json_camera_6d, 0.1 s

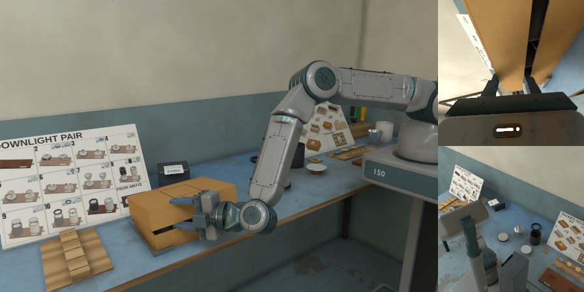R -108 172 784, -87 5 49, 13 98 12, 52. Base. Camera 469, -3 -96 -27
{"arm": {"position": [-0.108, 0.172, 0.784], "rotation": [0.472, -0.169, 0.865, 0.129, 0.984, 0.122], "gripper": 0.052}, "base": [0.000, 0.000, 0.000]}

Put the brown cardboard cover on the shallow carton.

{"arm": {"position": [-0.106, 0.172, 0.783], "rotation": [0.479, -0.168, 0.861, 0.128, 0.984, 0.121], "gripper": 0.051}, "base": [0.000, 0.000, 0.000]}
